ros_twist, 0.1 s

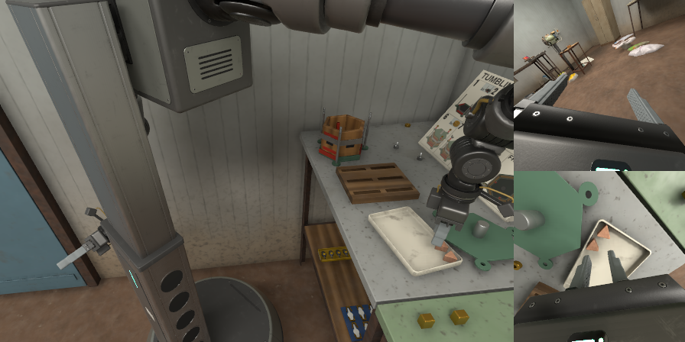R 344 -539 902, 0 0 -100, -98 -20 0, 31. L -285 219 747, -99 -1 -14, 8 77 -63, 110. Base. Camera -263 -580 1422, 57 59 -57, 70 -72 -5

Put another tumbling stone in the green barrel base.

right_twist: {linear: {x: 0.018, y: -0.017, z: -0.002}, angular: {x: 0.00, y: 0.00, z: -1.57}}
right_gripper: {position: 0.031}
left_twist: {linear: {x: 0.000, y: 0.000, z: 0.000}, angular: {x: 0.00, y: 0.00, z: 0.00}}
left_gripper: {position: 0.110}
cmd_vel: {linear: {x: 0.000, y: 0.000}, angular: {z: 0.00}}
